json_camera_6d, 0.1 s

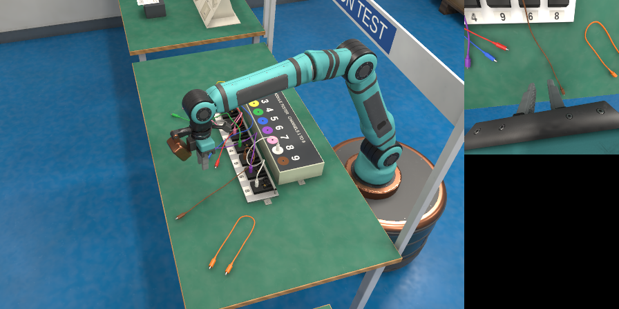R -96 29 1394, 1 76 65, 45 57 -68, 24. Base. Camera 1962, 0 -69 -72
{"arm": {"position": [-0.096, 0.029, 1.394], "rotation": [0.892, -0.299, 0.339, 0.452, 0.574, -0.683], "gripper": 0.024}, "base": [0.000, 0.000, 0.000]}

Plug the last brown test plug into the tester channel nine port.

{"arm": {"position": [-0.132, 0.099, 1.375], "rotation": [0.787, -0.127, 0.603, 0.564, 0.544, -0.622], "gripper": 0.024}, "base": [0.000, 0.000, 0.000]}
